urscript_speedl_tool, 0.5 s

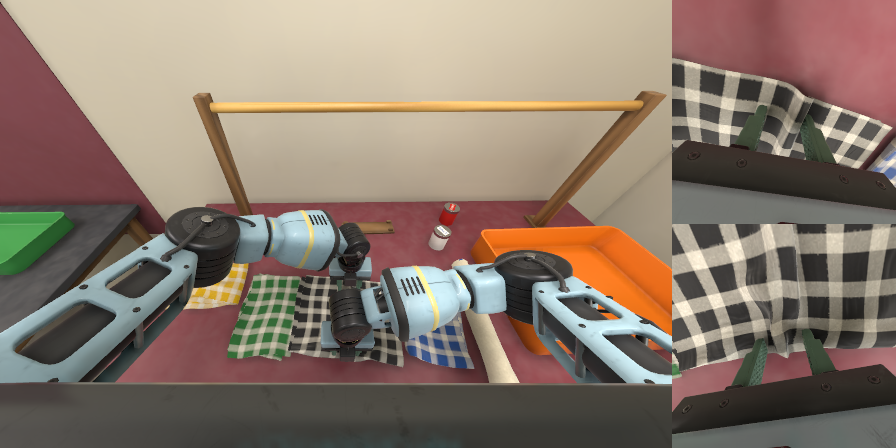R 24 616 175, 0 100 0, 100 0 -1, 46. L 39 616 350, 1 100 0, 100 -1 -3, 44. Base. Head 0 45. Camera 1430, 0 70 71, 100 0 0

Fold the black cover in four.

speedl(in_tool([0.000, -0.001, 0.000, 0.02, 0.00, 0.00]), a=5) # right
rq_move(185) # right
speedl(in_tool([0.000, 0.001, 0.000, 0.01, -0.01, 0.00]), a=5) # left
rq_move(184) # left
set_base([0.000, 0.000, 0.000])
set_head([0.00, 0.00])
